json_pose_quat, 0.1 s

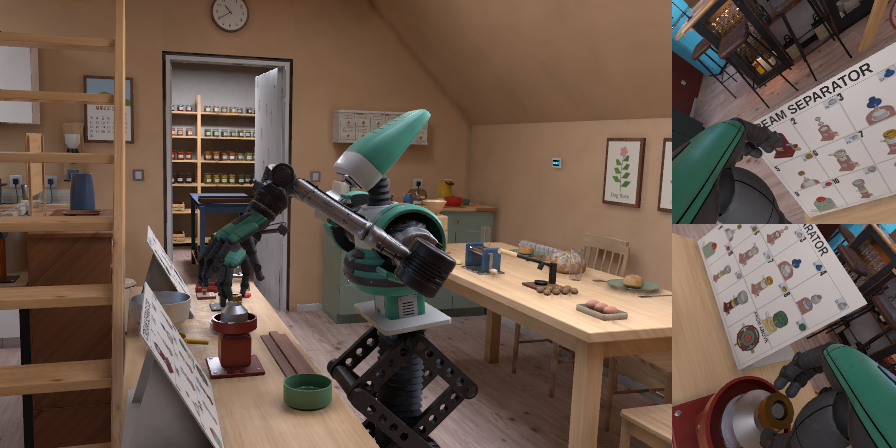R 439 5 204, 2 1 -100, 74 67 2, 40, tips 16 19 124, 24 75 126, 6 75 125, -10 41 61, -22 39 56. L 490 391 329, 0 0 -100, -98 -20 0, 96, tips 15 12 123, 21 -106 124, 4 -106 125, -13 -107 122, -28 -104 102. Base. Camera 627 1655 598, -26 -96 -12, -96 26 2
{"right": {"position": [0.439, 0.005, 0.204], "rotation": [0.006, 0.407, 0.914, 0.006], "gripper": 0.040, "thumb": [0.016, 0.019, 0.124], "index": [0.024, 0.075, 0.126], "middle": [0.006, 0.075, 0.125], "ring": [-0.010, 0.041, 0.061], "little": [-0.022, 0.039, 0.056]}, "left": {"position": [0.490, 0.391, 0.329], "rotation": [0.001, 0.776, -0.631, -0.001], "gripper": 0.096, "thumb": [0.015, 0.012, 0.123], "index": [0.021, -0.106, 0.124], "middle": [0.004, -0.106, 0.125], "ring": [-0.013, -0.107, 0.122], "little": [-0.028, -0.104, 0.102]}, "base": [0.000, 0.000, 0.000]}

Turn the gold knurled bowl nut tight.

{"right": {"position": [0.441, 0.004, 0.203], "rotation": [0.005, 0.246, 0.969, 0.007], "gripper": 0.041, "ring": [-0.010, 0.041, 0.063], "little": [-0.021, 0.039, 0.058]}, "left": {"position": [0.490, 0.392, 0.329]}}
